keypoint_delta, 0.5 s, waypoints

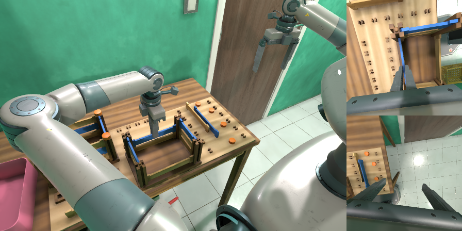R 438 449 807, 0 100 0, 98 0 19, 128. L -71 610 550, 0 100 0, 46 0 -89, 8. Camera 713, 1 68 73, 100 -1 0

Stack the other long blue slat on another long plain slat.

R500500500 L501490501508500488494500512
